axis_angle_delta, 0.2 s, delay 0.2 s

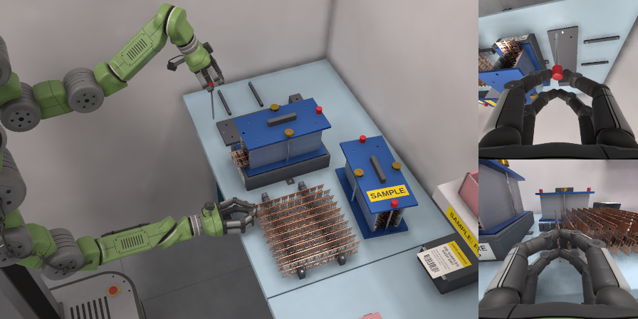R 640 -138 46, 100 -6 -1, -6 -100 0, 0, tips 19 -3 144, 18 7 145, -18 7 145, -18 -3 145. L 654 211 250, 41 -7 -91, 17 99 0, 12, tips 19 12 146, 18 -15 146, -18 -6 146, -18 4 146. Base. Camera 354 -950 1278, 20 62 -76, 94 -33 -3

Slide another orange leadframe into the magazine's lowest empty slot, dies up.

right position: -1.8 0.0 5.4; rotation: 0.52 -0.39 0.76 1.5; thumb: 0.0 2.5 -1.7; index: 0.0 -3.9 -3.0; middle: 0.0 -3.9 -2.9; ring: 0.0 3.9 -3.2
left position: 0.0 0.0 0.0; gripper: 0.0; thumb: 0.0 -1.3 -0.6; index: -0.1 1.8 -0.8; middle: 0.0 1.8 -0.9; ring: 0.0 -1.9 -1.1
base: 0.0 0.0 0.0
